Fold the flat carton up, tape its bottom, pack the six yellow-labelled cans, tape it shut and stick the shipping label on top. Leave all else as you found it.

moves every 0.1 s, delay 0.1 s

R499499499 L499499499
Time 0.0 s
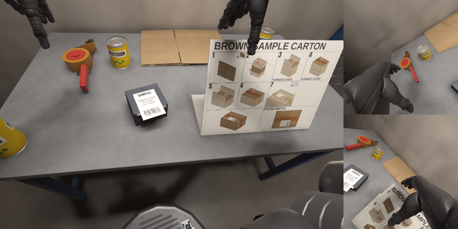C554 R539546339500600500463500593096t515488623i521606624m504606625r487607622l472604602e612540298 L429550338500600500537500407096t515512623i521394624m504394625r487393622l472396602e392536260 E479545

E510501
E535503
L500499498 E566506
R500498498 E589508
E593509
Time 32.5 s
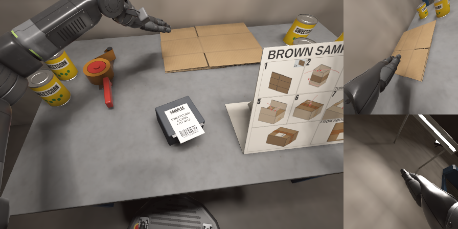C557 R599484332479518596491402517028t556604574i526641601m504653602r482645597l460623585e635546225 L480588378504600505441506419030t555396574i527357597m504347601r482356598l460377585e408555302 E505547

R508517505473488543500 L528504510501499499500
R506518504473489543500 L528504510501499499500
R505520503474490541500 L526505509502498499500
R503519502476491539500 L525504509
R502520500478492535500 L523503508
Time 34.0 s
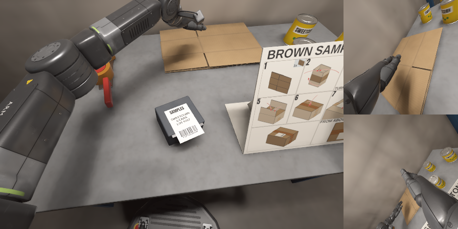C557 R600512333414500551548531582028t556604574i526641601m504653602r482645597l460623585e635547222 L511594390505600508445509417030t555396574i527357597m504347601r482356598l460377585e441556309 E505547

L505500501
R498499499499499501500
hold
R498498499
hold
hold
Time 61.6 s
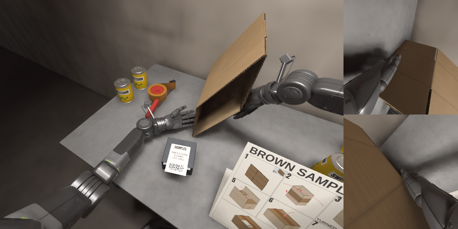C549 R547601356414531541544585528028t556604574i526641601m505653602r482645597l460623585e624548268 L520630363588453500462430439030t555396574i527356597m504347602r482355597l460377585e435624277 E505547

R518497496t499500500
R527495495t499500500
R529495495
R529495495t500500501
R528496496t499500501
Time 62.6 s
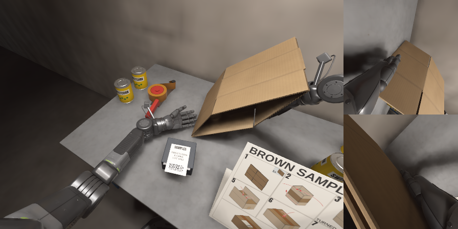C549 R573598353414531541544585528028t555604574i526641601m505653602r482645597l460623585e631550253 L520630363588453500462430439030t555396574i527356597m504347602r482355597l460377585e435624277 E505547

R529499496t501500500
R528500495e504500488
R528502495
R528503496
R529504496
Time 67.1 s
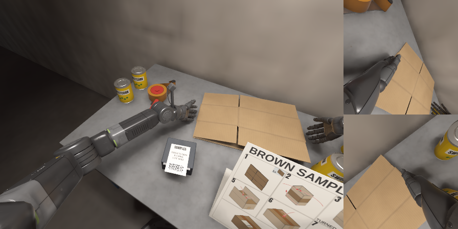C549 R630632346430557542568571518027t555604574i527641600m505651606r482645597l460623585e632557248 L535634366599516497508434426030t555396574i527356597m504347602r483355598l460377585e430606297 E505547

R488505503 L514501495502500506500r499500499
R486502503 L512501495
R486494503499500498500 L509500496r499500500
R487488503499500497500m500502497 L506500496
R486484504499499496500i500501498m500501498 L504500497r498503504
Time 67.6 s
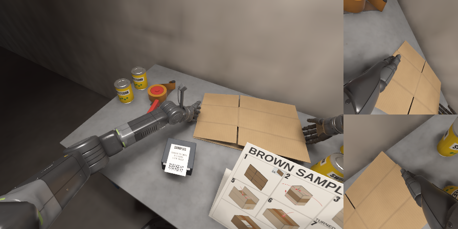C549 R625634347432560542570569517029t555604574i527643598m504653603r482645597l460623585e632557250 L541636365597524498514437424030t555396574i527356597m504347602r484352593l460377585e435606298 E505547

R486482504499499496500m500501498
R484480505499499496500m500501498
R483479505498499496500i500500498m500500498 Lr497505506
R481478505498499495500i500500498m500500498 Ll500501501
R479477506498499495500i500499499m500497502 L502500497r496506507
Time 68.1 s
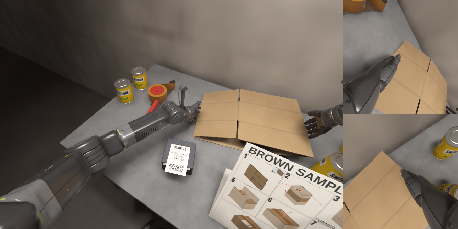C549 R620625349439568540577562515030t555604574i527644596m504654602r482645597l460623585e632553251 L541636365597525498515437424030t555396574i527356597m504347602r484352593l460377584e436606298 E505547

R477478507498499495500i499496502m500500498 L501500497r496507508
R476478507498499495500i500500498
R474478508498499494500i500498499m501501496e495488513 L501499498r496508509l500501501e499499502
R477480507498499495500i500500498m501501499l500499500e495488512 Lr496508509e499499502
R485487504499499497500i500497501m500499502l500499501 Lr496509509
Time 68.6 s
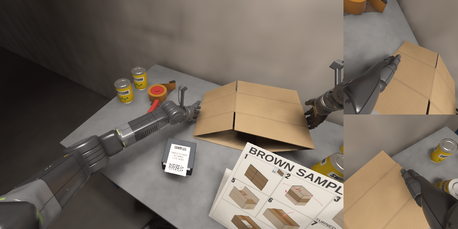C549 R611614352447576538584553513030t555604574i527644593m505655599r482646596l460624583e630547255 L540635365597525498515437423030t555396574i527356597m504347602r482353595l460378585e436605298 E505547

Ri500499500m500498504l500498502 L502499496r497508509
Rm500499502r501499502l500499502 Lr497508509
Ri499500501m500499502r501498502l501498503 Ll500499500
R497499500i499500502r500499501 Lr497507508
R493497501500500500500r500498502 Lr497508508
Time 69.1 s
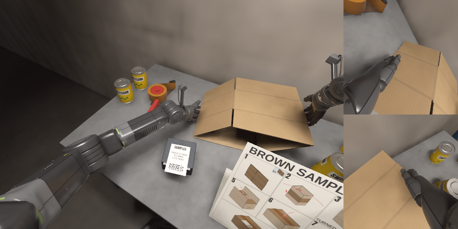C549 R610613353448577537585552513030t555604574i527644594m505655601r483645597l460624584e630546256 L540635365597525498515437423030t555396574i527356597m504347602r482354597l460377585e435605298 E505547

R481491505499500497500i499499502 Lr498509509l500500499
R469485509498499494500i499499502r500498502 Lr498511510l500499498
R461483511497499492500i499499503m499498502 L502499497r498508507l500500499
R458486512497499492500l501497503 Lr498507506
R457489512497500493500m499497502e480484531 L502498497l500501501
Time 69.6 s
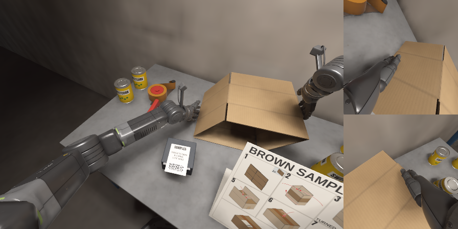C549 R599608356457584534590541512030t555604574i527645595m504654601r482645597l460624583e625542265 L540635366597525498515437424030t555396574i527356597m504347602r482356598l460377584e435605298 E505547

R457492512497500494500i499498503l501496504 L502498496498501496500r498507507
R457496512497500494500i499497504m500498502 L500497497498501495500r498507507
R457500512497500494500m500497503l501496504 L499497498498501494500r499507507
R457505512497500495500l501496504 L497496499497501491500r499508508
R457508512497500496500m500497503l501496505e468498533 L495495499496501488500r500507507
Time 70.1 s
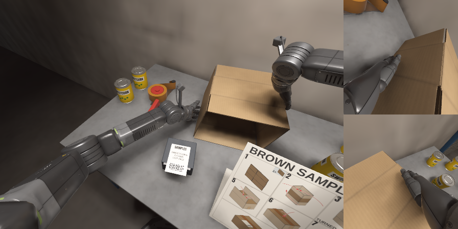C549 R580605362470590531595528510029t555604574i527644597m504652603r482644598l460622585e613537281 L539635366598520498512435425030t555396574i527356597m504346601r481356598l460377585e434606298 E505547

R458512512497500496500m500498503r500499501l501496505e466500532 L492494500495501485500m501501501
R460514511497500496500i498498502m500500501r500501500l501496505e465502530 L490494501494501483500
R463514510498500496500m500502498r500501499l500498502e467506527 L487494503494501481500r501504505
R465513509499500496500m500503497e468507523 L486494503494500480500r502502503e497514487
R468514508499500496500r500501498e468509521 L485495503495500480500l500501501e500510491
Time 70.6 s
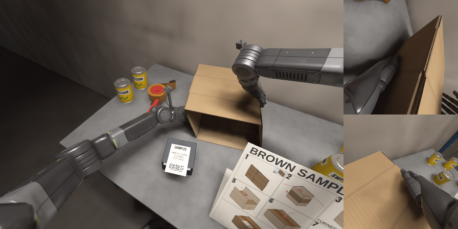C549 R562611367479594527598520509028t555604574i526642598m504652603r482643600l461620588e596537294 L534632366600493496492428431030t555396574i527356597m505347602r480359602l460378585e431609294 E505547

R469515508499500496500i500501500r500502497l500501499e467510520 L484496503495500480500t502500500r503503503l499500500e510521480
R471519508499500495500i501501499e466513519 L484497504495500480500e518524477
R472522507498500494500i501501499l499501499e463516518 L484500502494500480500t500500501r502502502l500499500e523523478
R474524507498500493500r500502496l499501499 L485499503495500481500t499500500r502501501e521513486
R477521506498500493500r500502496l500501498e466521513 L486500502495500483500
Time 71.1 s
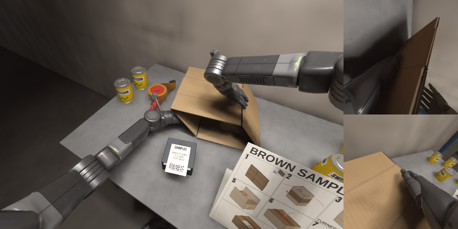C549 R550620371486596524599512509029t555604574i527643597m504653602r482643600l460621587e582542302 L527630369593464499471428437030t557396574i527356597m505347602r482359602l460377585e435617287 E505547

R486513503r500502495l500501499e481517507 L492499501497500489500r501500500l500500499
Ri500500499r500501497 Lr501501502l500500499
Rr501499500 Li500502502m499501502l499498498
Ri500498503r500500499 Lr501502502l499498498
Ri500498502r500499501 Lm499502503r501506506l500499498
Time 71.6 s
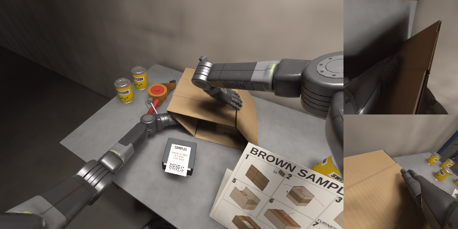C549 R546625372492597523599506508031t555604574i527646593m504654601r482646596l460624583e573548305 L523631370589454501464429439032t556396574i527355595m505344599r483354597l460377586e439619284 E505547

Ri500497504 Li500502503m499503503r501503503
R507492497501499504500i500497503m501498503r500499502 L506495497502501504500i500502503r501506506
R519481493502499507500i500497504r500499502l501497503 L512493495504502511500m499502503r500502501l500501500
R531471490503500510500i500497504r500499502l501498503 L515492494506501517500i500501501m500502503r500501500l500501500
R538467487503500510500i500499500m500500499r500500501l500500501 L515494494507501519500i500500499m501500500r500498496l499498497
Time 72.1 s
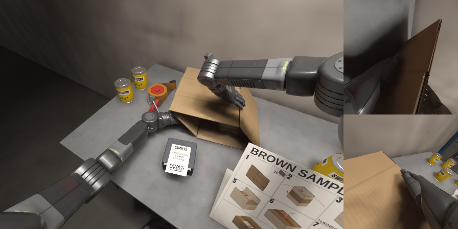C549 R550621370487596525599511509029t555604574i527642599m505653603r482645597l460622586e579545303 L526630369593463499470428438029t556396574i527358598m504347603r483360603l461380589e438618285 E505547

R542467486503500511500i500502497m500501498l500500499e553481470 L511495495507500520500i500499499m501499499r500498495e489489512
R546467485504500512500i500502497m500501499e555484463 L508494497506500519500i500499499r499496495e480471526
R549471483505500514500l500499500e556491456 L505493498506500518500r499497496e477463530
R550475482506499516500i500503496l500499501e556499450 L502491499506500518500m500499498e480460531
R544484483507498517500l499503497e550507449 L503490498505500515500r500499499e491473519
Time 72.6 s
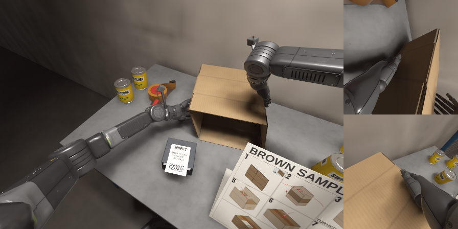C549 R571606364468590531595530510028t555604574i526641600m505654602r482645598l461620589e605538288 L531629368600494496493429430030t556396574i527357597m505346602r482356598l461380588e427607295 E505547

R538491484509498518500e542512451 L502487499504500512500
R532498486510498518500 L501486500503500510500m500499498
R529500487511497518500l500499500 L500486500503500510500m500499498
R526502487511497517500l500499500 L500485500504500509500m500498497
R525505486511497517500 L499486500504500508500
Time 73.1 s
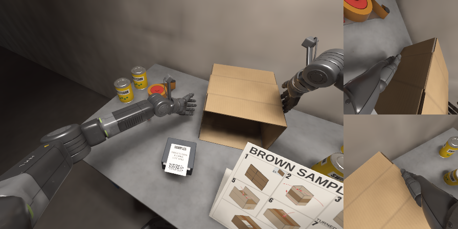C549 R588602358440568543580556522028t555604574i526641600m505654602r482645598l461619589e628545259 L532623368599516497509434425029t556396574i527357597m505349606r482355597l461379588e424596302 E505547

R520509487513496516500l499503496 L498487501503500506500m500497496
R514514488515495514500 L497488502502500504500
R508520489517495512500 L496489502
R503523489517495511500 L495490502501500500500
R501522490516495509500l500503496 L495492502
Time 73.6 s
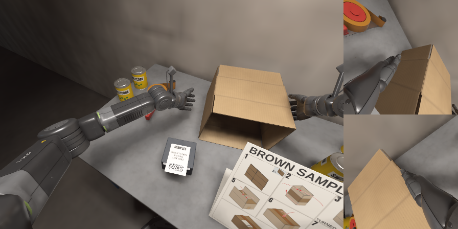C549 R594609353423540550562565544029t557604574i526641600m505654602r482645598l460620589e634554244 L530618369597522498513438423028t556396574i527357597m505349606r482355597l461379588e423593304 E505547

R500520491514496508500 L495493502
R500517493512497507500 L496494502501500500500e497494502
R501512495509498505500 L497495501
hold
hold
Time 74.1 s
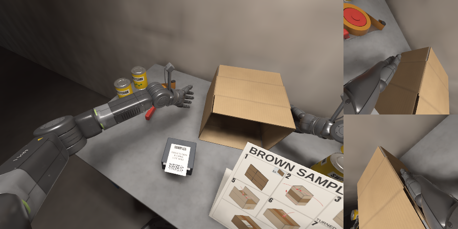C549 R595616350418522552553562558029t556604574i526641600m505654602r482645598l461621588e634560240 L529616370597522498513439422028t556396574i527357597m505349606r482355597l460379588e422592305 E505547

hold
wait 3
Ri501503496
R498499500
Ri501503495
Ri501502497
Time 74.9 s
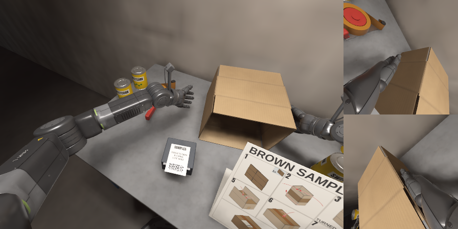C549 R595616350418523552553562558029t556604574i527642599m505654602r482645598l461621588e634560240 L529616370597522498513438422028t556396574i527357597m505349606r482355597l460379588e422592305 E505547

R498498499i500502496
Ri500503496
R499498499i500502497 L503498498
R500498500i500502497 L515498495l500501500
R502498501i500500499 L527499492
R502499502500499500500i501503497 L534499490500499500500
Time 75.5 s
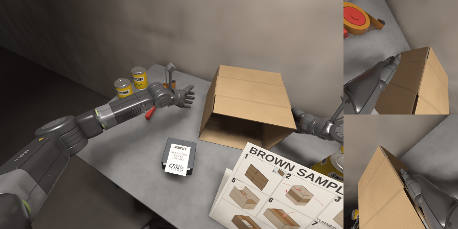C549 R595616351418523552553562558029t556604574i526642599m505654602r482645598l461621588e634560240 L533616369597522498513438422028t556396574i527357597m505349606r482355597l461380589e426593305 E505547

R501499502 L533499490l499496495
R497499502 L527498491
R492498503 L519499493500499499500
R488498503i500502497 L513498495e513500501
R487494503500499500500 L510495496
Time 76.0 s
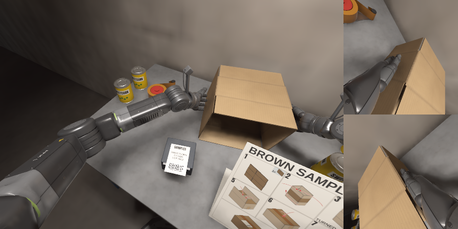C549 R595617352417522551553562558030t556604574i527643597m505654602r482645598l461621588e633560241 L546616366598522499513438422028t556396574i527357597m505349606r482355597l460380588e435595305 E505547

R490484501i500500499 L507484497500500500500
R492473500500499500500m500496503 L504472496m499499499
R491463498m500496503r500500499 L501461495m500500499l500498497
R487458497m500498502l499502497 L495458492i500500499l500498497e492484508
R481456495500497500500m500499501r500499500l500499500 L489456490500500498500r501502502l500498496e486483507
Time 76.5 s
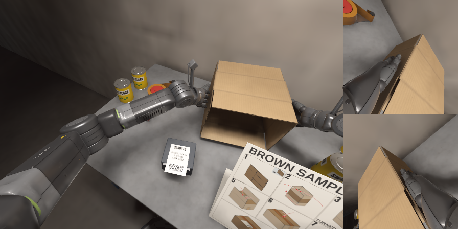C549 R593609353418523552554562558030t556604574i527644596m504654601r482645597l461621588e634557241 L548609365597523501516439423031t556396574i527356597m504345600r482354596l460379587e436592307 E505547

R476455494500496501500r500500501l499502497 L483456488m501501500l500498496
R473455492501496501500i500499500m500498502 L480455487500499498500i500500501m501501499r501502503l500498496
R472456491501496501500i500500499l499503495 L479454485m501501500l500498496
R472456491501496501500i500499499m500498503l499503495 L479455485500499498500m501501499r501503503l499498495
R475461492500496501500i500500498 L481460486m501501499r501503503l499498495e483483503
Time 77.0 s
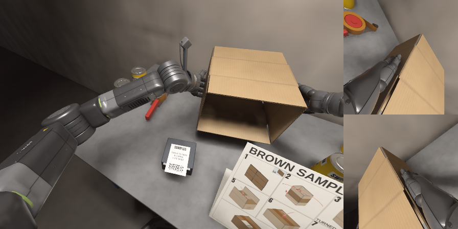C549 R584586349416524549552561559030t556604574i527644596m504654600r482646597l460621588e635552236 L538586360597523505518438423031t556396574i527356596m504345600r482354596l461378586e426583310 E505547

R483475495i500501497r500500499l500502497 L489474490i500502501m501499497l500500499
R490489498i501501496m500497503l500499501 Lm501499497l500501500
Ri501502495 L501497497500502499500i500501500m501498495r501503504
Ri501502495m500496504r500499501l500502497 L502498498m501498494l500499498
Ri500499500m501496505 Lm501497494
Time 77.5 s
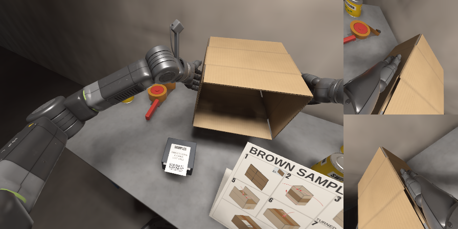C549 R579578348415524547551562560031t556604574i527645593m504655600r482646596l460621588e635552236 L534578358597523506519438424031t556396574i527357596m504345600r482354596l461379588e423580310 E505547

R495496499i500498503 L501496497i500499500m501499496l499498497e503505498
R495489499r500499502l499502496e500499500 L501489497501501498500m500502503r500503503e511512494
R495481499i500498504m501495506l499502496e500495500 L502481497i500501502l499498497e518514489
R496474498501498501500i499497504m501494506r500498502l499502496e499490500 L502473497i500501500m499501503l499498496e523510487
R496469498i499497504l499502496e499487500 L501469497i500500499m499502504r501505505e525504487
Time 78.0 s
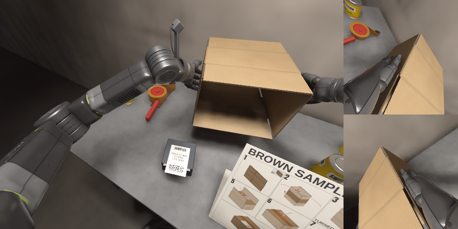C548 R579578349415524547551562560031t556604574i527645594m504655600r482646596l460622587e635553237 L534578359597523506519439423032t556396574i527355596m505344598r482354596l460378587e429587308 E505547

R495471499i500499502m501494507l500499500e499487501 L501471497i500501501m499501502l500498496e523500488
R494475500i500499502r500499501e499487502 L502475498m500503504r502505506l500498495e520497488
R495477500r500499502l500499501e499487502 L502477498m500504504l500497494e521496488
R495479500i499498503l500503496e499489501 L502478498l499497495e523498486
R495485500e498492501 L502484497i500502502r502506506l500500501e524501484
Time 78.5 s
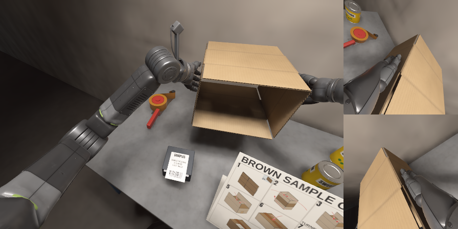C547 R580577352415524547551561561030t556604574i527644596m504654602r482645598l461620589e634558240 L534577362597523506520439423031t556396574i527356596m504345600r482354596l460376582e439597306 E505547

Rr501500500l499504495e498499502 L502493497m500504505r502506506l500501502e520506486
Rm502495505l499503496 Ll501503504e513507492
Rl500499500 Lm500504505r503506506
Ri499497503l500499500 L502497497500502498500i500501501r503506506
Rm502494506r500499500l500499501 Lr503506507
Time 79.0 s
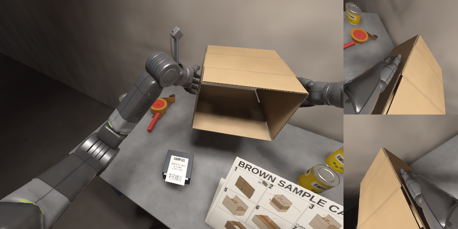C547 R580579352415524547551561561030t556604574i527645596m504654601r483645597l461620588e634563241 L534580362597524507520439423030t556396574i527357597m504346601r482356597l460377584e443603303 E505547

Ri499498502l499503496 Li500501501
Ri499498502m502494506l499504495 Li500501502m500504505
Rr499500500l499504494 Lr502505506 B500501500
Rr499501500 Li500500501 B500502499
Rm501493507l500499500 Lm499503503r502504505 B501504498
